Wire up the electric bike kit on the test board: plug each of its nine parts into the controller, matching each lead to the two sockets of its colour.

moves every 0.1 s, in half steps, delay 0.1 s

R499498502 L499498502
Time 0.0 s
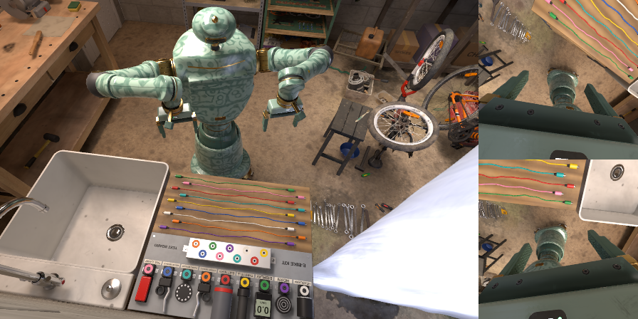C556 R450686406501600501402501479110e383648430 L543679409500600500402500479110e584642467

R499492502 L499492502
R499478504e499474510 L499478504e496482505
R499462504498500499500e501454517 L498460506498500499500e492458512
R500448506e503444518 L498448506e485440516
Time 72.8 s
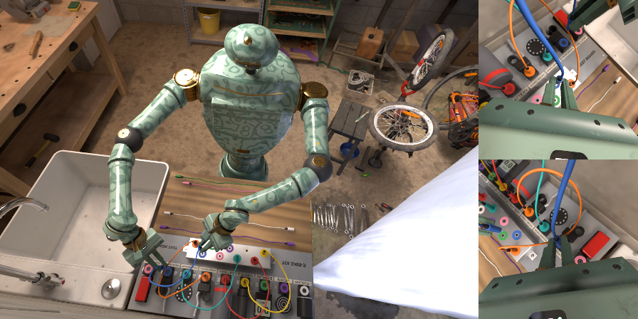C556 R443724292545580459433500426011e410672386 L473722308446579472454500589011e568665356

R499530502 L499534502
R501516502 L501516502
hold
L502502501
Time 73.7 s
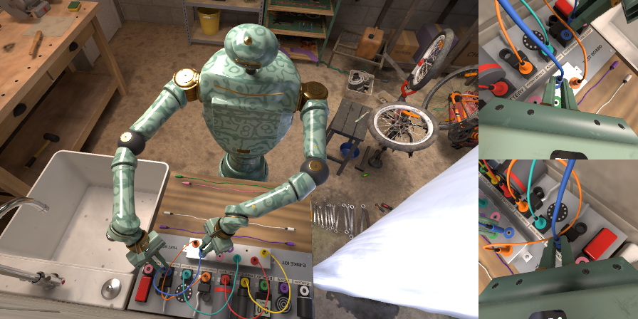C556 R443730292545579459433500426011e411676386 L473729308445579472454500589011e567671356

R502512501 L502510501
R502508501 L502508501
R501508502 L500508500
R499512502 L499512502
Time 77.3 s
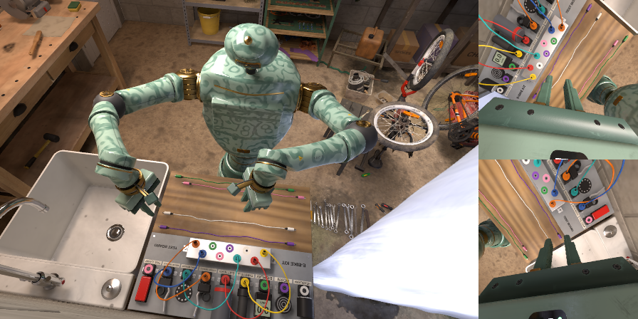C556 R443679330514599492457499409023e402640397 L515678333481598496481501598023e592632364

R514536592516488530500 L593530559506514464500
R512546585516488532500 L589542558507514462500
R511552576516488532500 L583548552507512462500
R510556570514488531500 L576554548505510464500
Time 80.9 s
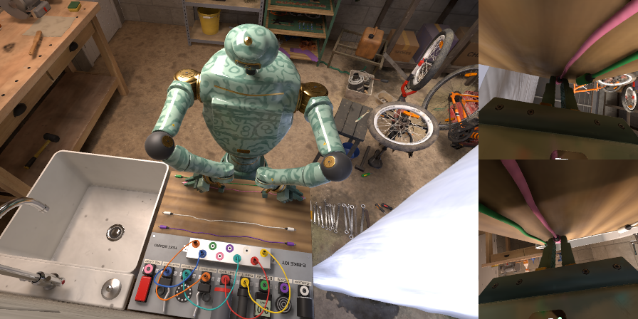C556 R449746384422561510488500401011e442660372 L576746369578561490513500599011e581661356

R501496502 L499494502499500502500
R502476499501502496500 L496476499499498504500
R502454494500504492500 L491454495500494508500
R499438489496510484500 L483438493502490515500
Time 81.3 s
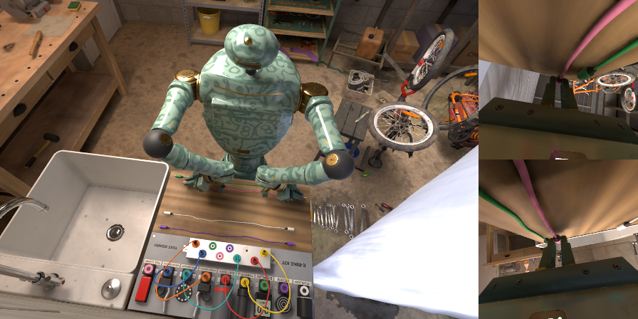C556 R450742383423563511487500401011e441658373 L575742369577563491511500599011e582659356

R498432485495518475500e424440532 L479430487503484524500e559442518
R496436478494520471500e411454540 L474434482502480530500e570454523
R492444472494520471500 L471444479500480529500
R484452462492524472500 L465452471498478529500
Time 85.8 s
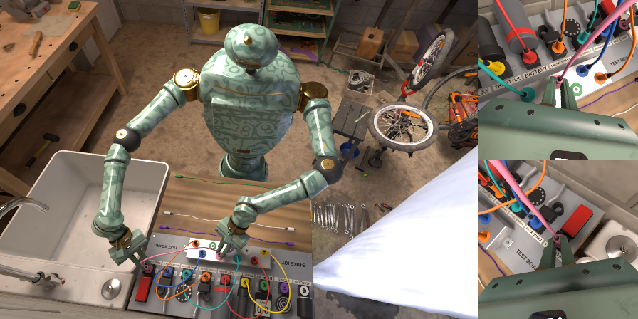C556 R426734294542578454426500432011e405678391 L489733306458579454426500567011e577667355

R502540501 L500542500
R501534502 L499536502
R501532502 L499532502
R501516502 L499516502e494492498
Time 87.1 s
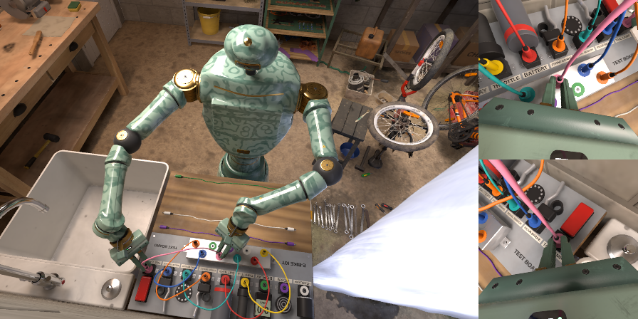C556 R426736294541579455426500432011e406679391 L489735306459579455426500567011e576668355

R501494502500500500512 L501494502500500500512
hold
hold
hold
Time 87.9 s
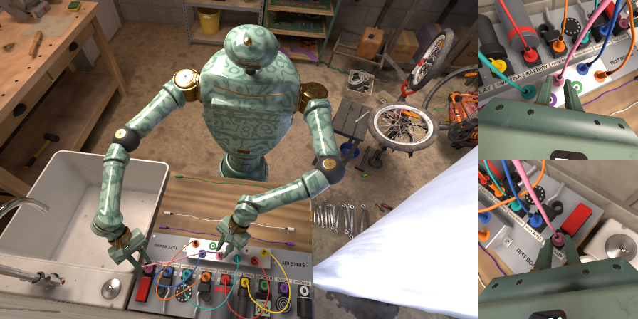C556 R424731296541579455426500432023e402676393 L491730309459579455426500567023e581663355

R485432523510496509500 L521412519503508497500
R491434516514490515500 L517406511506518493500
R497442510518484518500 L513406504509526490500
R500448506518480518500 L510408501512532487500
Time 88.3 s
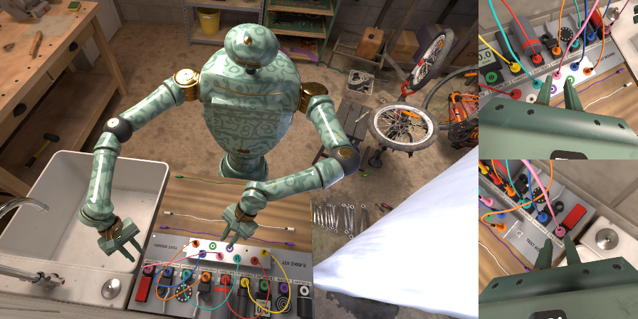C556 R422719300538584462429500430023e401667394 L495713312458581459431501572023e586653357

R503452505515480519500 L514408502513532485500
R502452507515480519500 L519408506511530483500
R503452509515480519500 L529416507512530481500
R504452514515482521500 L545426509513528479500
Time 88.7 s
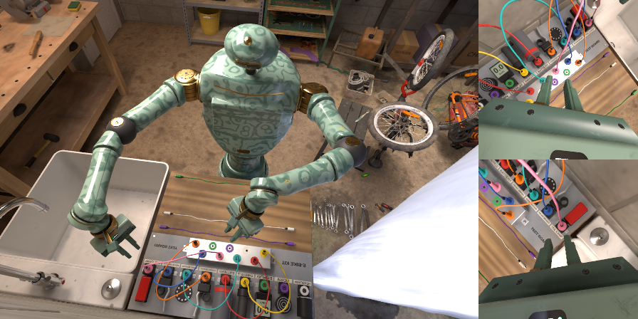C556 R422708301530593478440500420023e409659386 L498692312459588476450501586023e586644358

R508458521514482523500 L559442511511526478500
R510466530513482525500 L573456514509526476500
R512478537512484522500 L580474513508524473500
R515490542512484522500 L584488513506524473500
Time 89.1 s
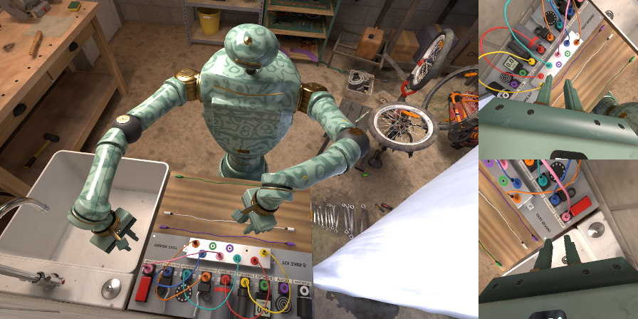C556 R423699306516598491452500412023e415653383 L511679314471595491469500595023e586638360

R515504542512482524500e488482511 L582500512507522471500e519482512
R515514542512482524500 L584506513507522469500
R513520539510484524500 L580512511505522470500
R511526534509486526500 L576522510503520470500
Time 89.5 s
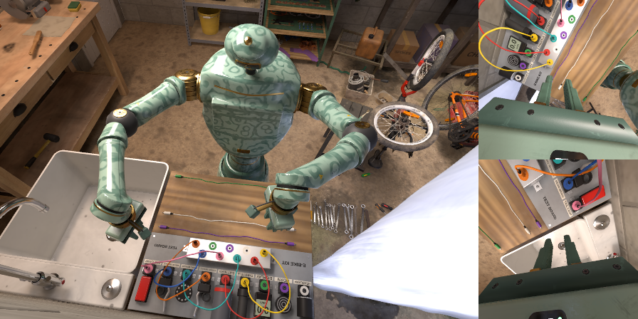C556 R427699315498600500465500406023e412649385 L529678317491600499488500599023e590634363

R512530531509486526500 L570534510501520467500
R512532529509484526500 L564544511500520466500
R508534528507484525500 L552552509499518468500
R508534528507484527500 L542558506497518468500
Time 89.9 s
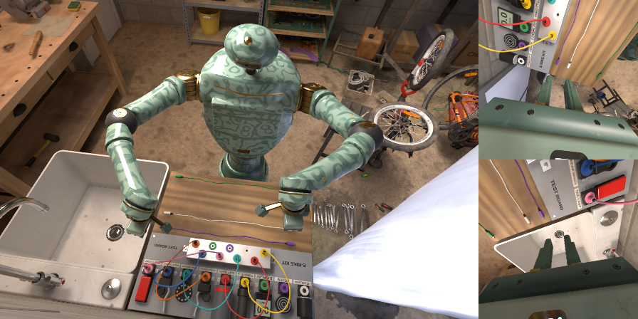C556 R429706322478597505476500403023e412649385 L544685319514599499504500600023e594635363

R510534524505486526500 L530562505495518467500
R510534522505486526500 L522566504495520469500
R508536523505486526500 L516568503495518469500
R508536523503486526500 L512566502493518469500
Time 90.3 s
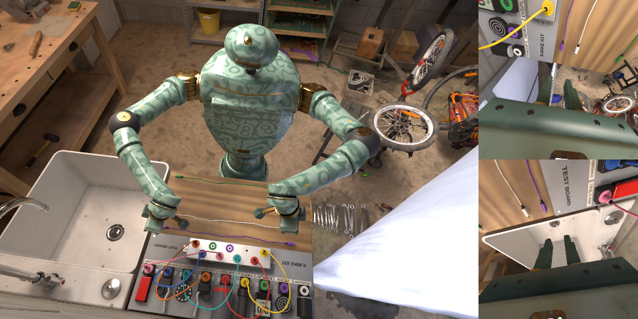C556 R431714327457590505488500401023e415650384 L552699320537593492519500598023e593640361

R508536523502486528500 L508566502493518469500
R509536519500486527500 L507566504490518470500
R507538517500486527500 L510564503488518469500
R506540514500486527500 L508564502488516469500
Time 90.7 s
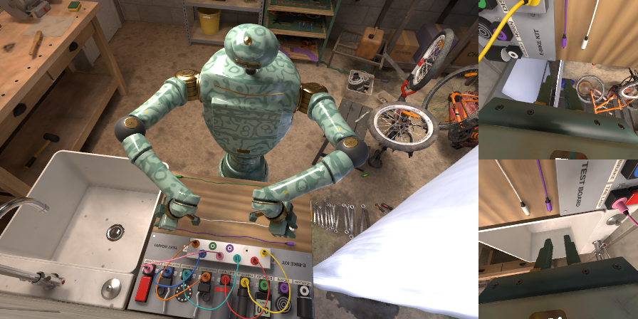C556 R433723332437577500500500400023e421654380 L554716320558579479534500594023e585649357

R505542512498486527500 L506566502490514472500
R503548509499486525500 L504574501488514476500
R502552507499490518500 L503574503491512483500
R501546502 L501560502496506493500
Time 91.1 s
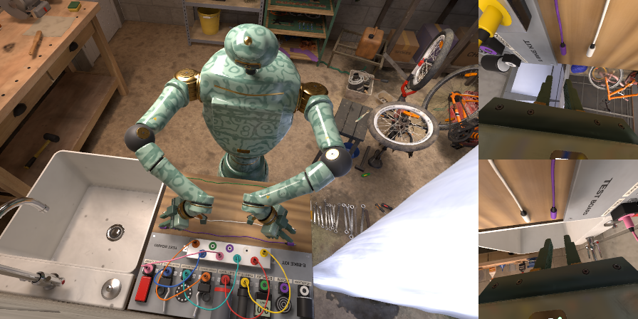C556 R434734334423563492510500401023e428661376 L555732320569563466544500590023e576660355

R502536501499500502500 L499542502
R499522502 L499526502
R499510502 L500514500
hold
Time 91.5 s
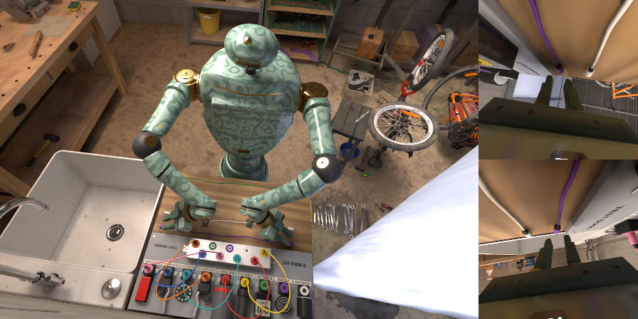C556 R434741334422562491511500401023e430665375 L555740320570562464546500589023e575665355

hold
hold
R494508500500498500500 L506508500
R488518498 L511518497
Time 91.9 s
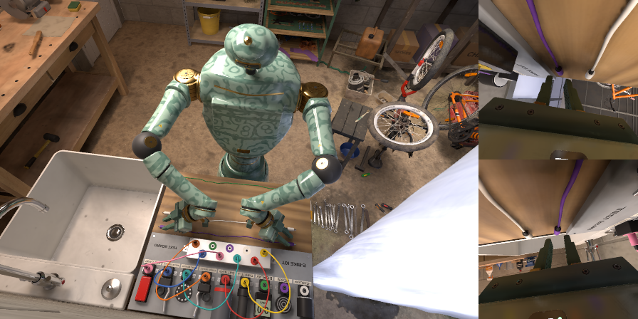C556 R434742334422562491511500401023e429666376 L556742320570562464546500589023e575666355

R490520497 L509520497
R494518498 L505518497
R498512501 L502512501
R499506502 L499508502
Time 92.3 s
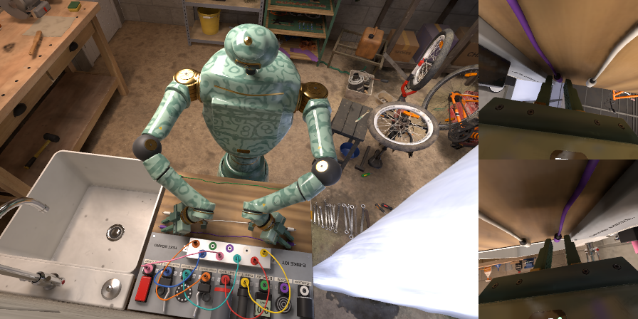C556 R432746334422562491512500401023e429669376 L557745319570562464546500589023e576669356

R500502500
hold
hold
R499500502500500500477
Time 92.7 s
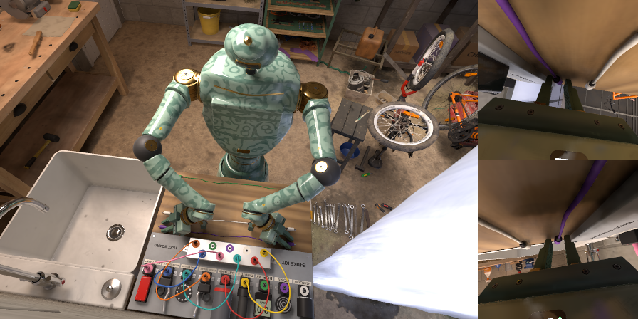C556 R432746334422562491512500401023e429670376 L557746319570562464546500589023e575670356

hold
hold
hold
L500498500498500499477
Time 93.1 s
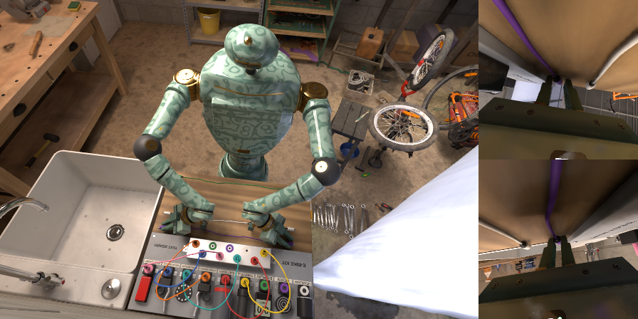C556 R432746334422562491512500401011e429670376 L557746319570562464546500589023e575670356

hold
hold
hold
R502494501 L501496502
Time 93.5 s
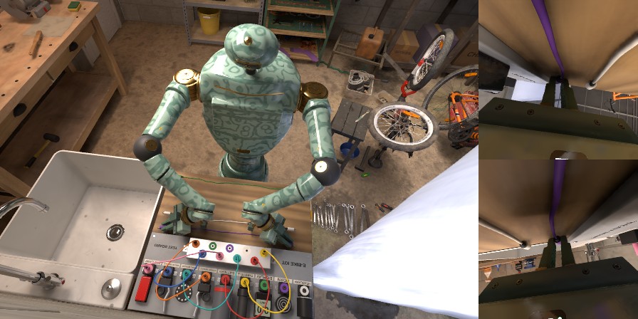C556 R432746334422562491512500401011e429670376 L557746319570561464546501589012e575670356

R504474501501502496500 L499476502501498502500
R506452500500504492500 L498456499504494507500
R508436500501510484500 L498442499507486512500
R513426500502516473500 L496438499509480519500
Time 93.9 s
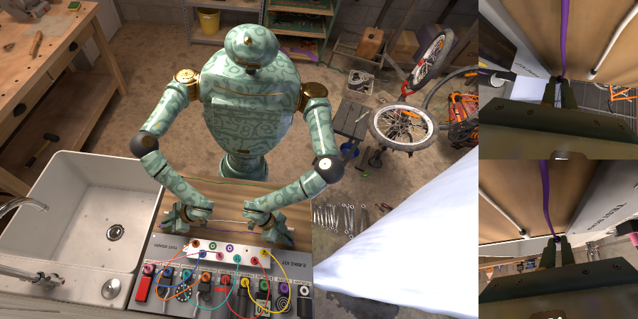C556 R433737334426567494508500400011e426662377 L557738319568566469541500591012e578663355

R513428498501520469500 L497444497510478524500
R514436496501520469500 L499450496508476523500
R516440494499520468500 L501456490506474523500
R519442493498522470500 L502460486505474525500
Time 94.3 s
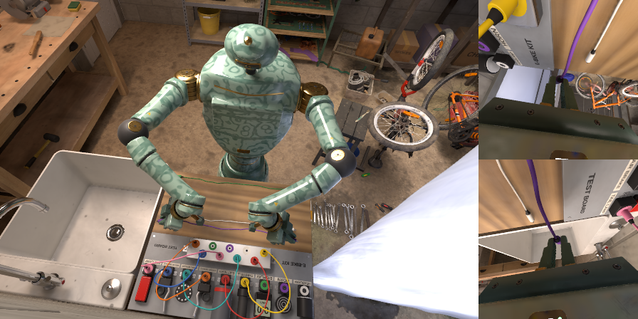C556 R437722333445583504493500400011e420652380 L556726318559579485523500597012e584655356

R521444492496526472500 L505464485503474524500
R526448491495526474500 L507466483502472521500
R527450487495526475500 L508468481501470519500
R527452485493528475500 L508470479501470519500
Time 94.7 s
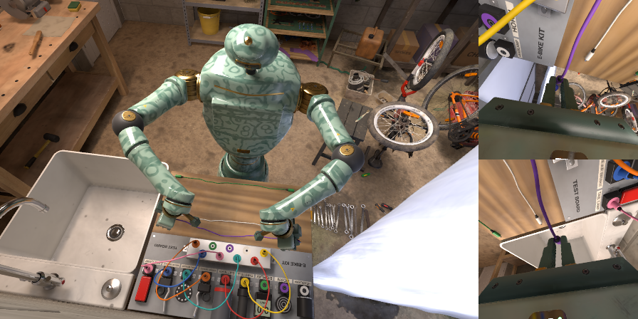C556 R441712331462592509476500403011e419647382 L557720314548588497505500600012e587652357

R530452484492530477500 L509470478499470518500
R530454484491530481500 L511472478497470518500
R534456483489530480500 L511474476497470518500
R535456481489532480500 L512474474495470517500
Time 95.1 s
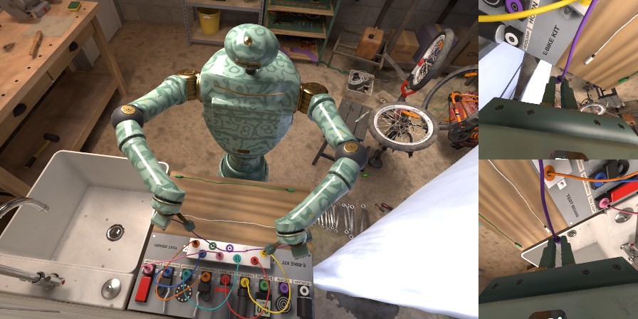C556 R449700326483598509452500412011e420641383 L560713308533594507478500598012e589650358

R535456481489532482500 L510474474493470517500
R535458481486532483500 L510474474493470517500
R537458482486530485500 L510474474493470517500
R539458482486530485500 L510476474491470516500
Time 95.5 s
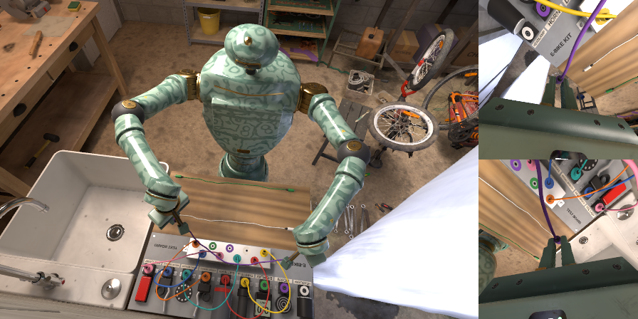C556 R456692322496600504434500425011e422638383 L561708303520598509458500591012e590649358

R542458479482530484500 L508476473489470516500
R546460480480528484500 L504476472489470516500
R553460483478524483500 L502476471487472517500
R559464484476518482500 L500478473485474516500
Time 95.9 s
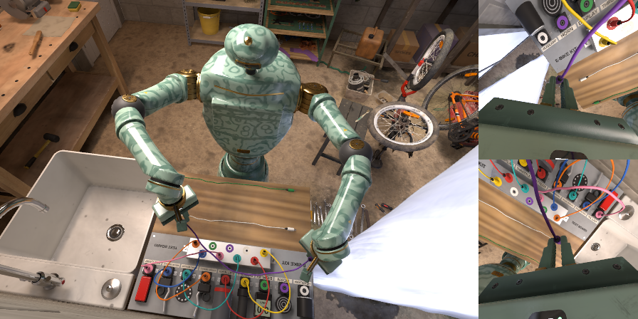C556 R467682317508599487417500444011e423633385 L563702295504600503436500577012e592648359

R567474491472504481500 L494480471482474518500
R574486497470490481500 L488480469480476519500
R573494499473484479500e484510504 L479484471478480518500
R573502501475480480500e487514500 L471486471475484520500
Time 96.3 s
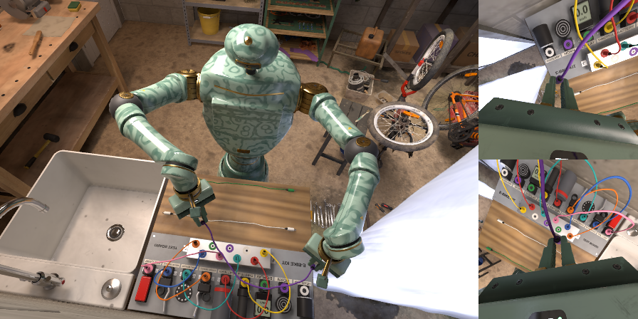C556 R481678315521593470418500443011e421633386 L561698289493599491424500565012e596647360

R566530501477482480500 L464492475475492522500
R557562498480484482500 L457500477472498523500
R539586495487490488500 L452516477470500522500
R523604494492494491500 L456534479471500521500
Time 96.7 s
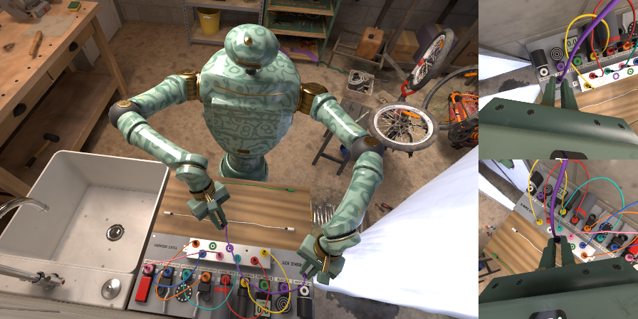C556 R495689314538583459426500433011e418643383 L551699283476592468420500561012e603650362

R512610493493498494500 L469560486473500519500
R508610494495500496500 L481584492478500516500e529550507
R506608495497500497500 L490596497484502512500e521552506
R506598495497500497500 L498592501489502509500e513550504
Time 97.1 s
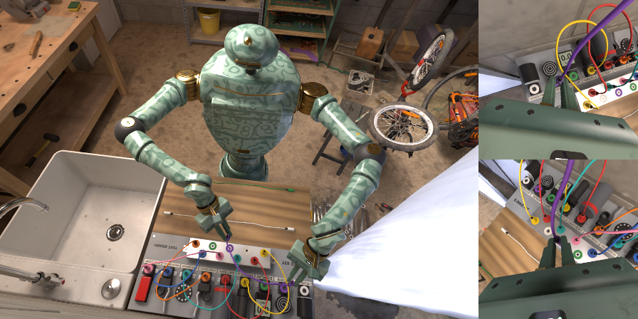C556 R498713313541580456426501432011e418657381 L546715280465582454420500561012e609660363

R503584497 L501578502492500506500
R502560499498500499500 L501556502495500503500
R501536502 L501536504
R499518502 L499518502
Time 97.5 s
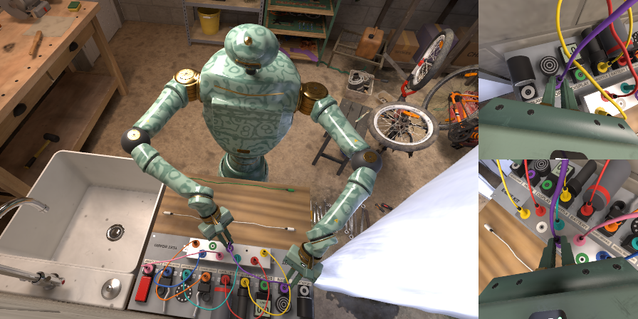C556 R499727312542579455426501432011e419665380 L546728280463579451421500561012e610667363

R498508501 L499508502
hold
hold
hold
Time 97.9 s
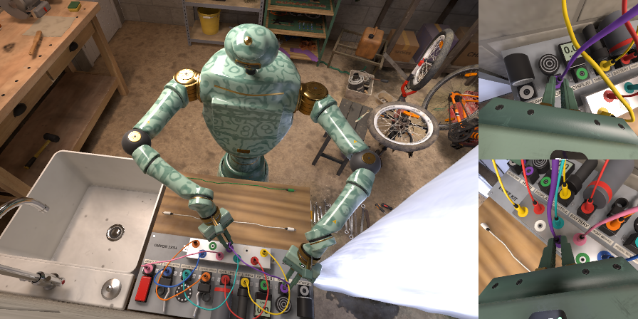C556 R498729312542579455426501433011e420667380 L546730280463579451421500561012e609668363

hold
hold
hold
hold
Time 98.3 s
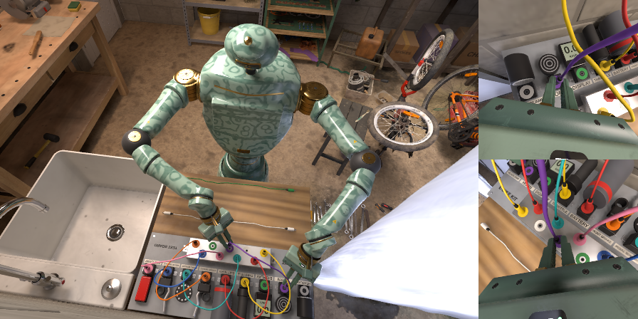C556 R498729312542579455426501433011e420667380 L546730280463579451421500561012e609668363

hold
hold
hold
hold
R502504499 L500506500
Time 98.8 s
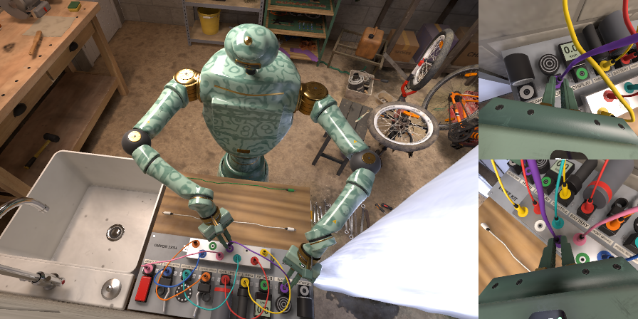C556 R498729312542579455426500433011e420667380 L546730280463579451421500561012e609668363

R504508499 L500514500
R502508501 L500514500
R500506500 L500510500
R499508502 L499510502
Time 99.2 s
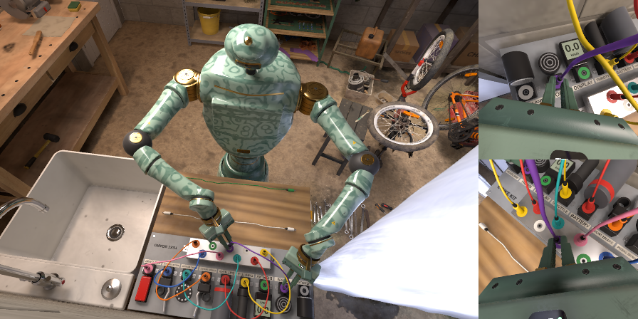C556 R499730311542579455426500433011e420668379 L546732280463579451421500561011e609669363

R501512502 L499512502
R500518500 L499518502
R500526500 L499526502
R499536502e507514498 L500536500
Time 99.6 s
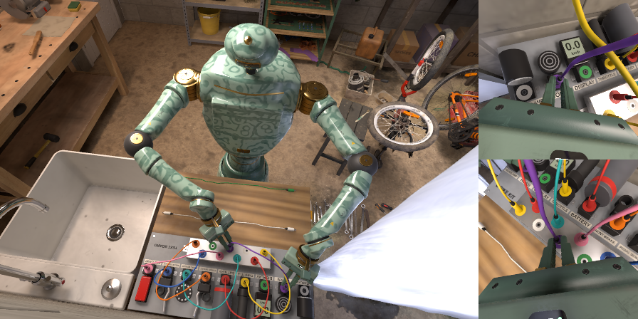C556 R499733312542578454426500433011e421669379 L546734280462578450421500561011e608671363

R500542500 L500542500
R502542501 L500540500
R501532502 L501532502
R501514502 L499516502
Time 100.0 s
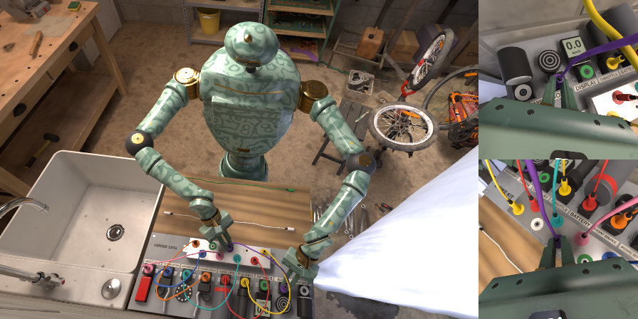C556 R499734311543576452426500433011e421671380 L546736280462577448420501560011e608673363

R501498502 L499498502
R501494502 L499494502
hold
hold
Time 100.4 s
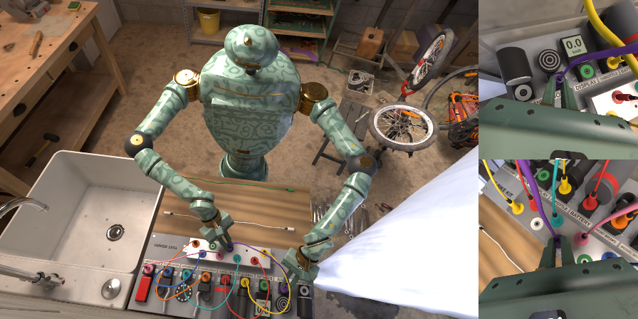C556 R499734311542579455426500433011e421670379 L546736280463579451421500561011e608672363

R501494502500500500512 L501494502500500500512
hold
hold
hold
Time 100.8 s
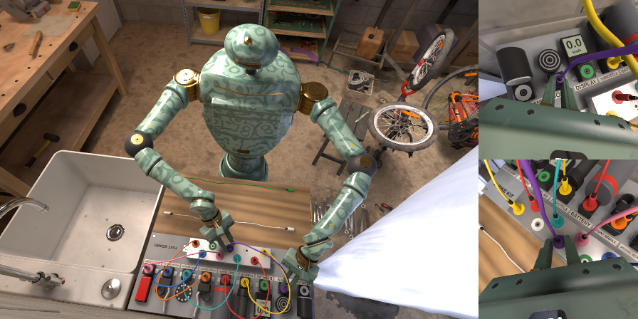C556 R499733311542579455426500433023e421669379 L546736280463579451421500561011e608672363

hold
hold
hold
hold
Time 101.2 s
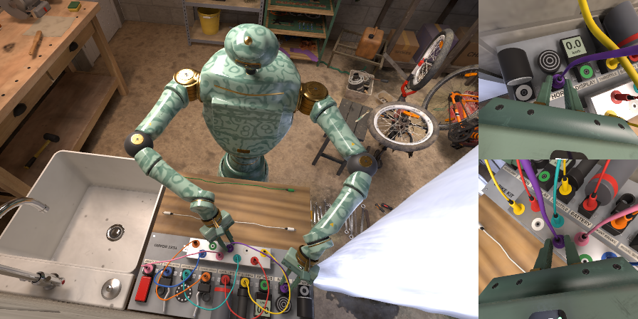C556 R499733312542579455426500433023e421669379 L546735280463579451421500561023e608671363

R494488507 L504490507
R485468516 L511468518
R478444525 L517440528e535460515
R477424529 L518418530
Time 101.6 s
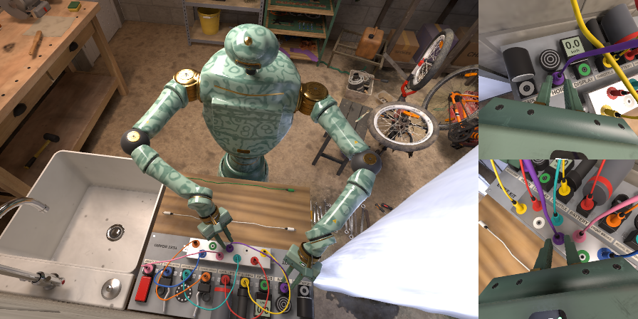C556 R497729314542579455426500433023e418667380 L548730283463579451421500561023e611670364

R480412525503496503500 L514408529505506497500
R486406519507490506500 L508400523508516494500
R490402514510484509500 L505396518511524491500
R490398514511482512500 L503392518514528489500
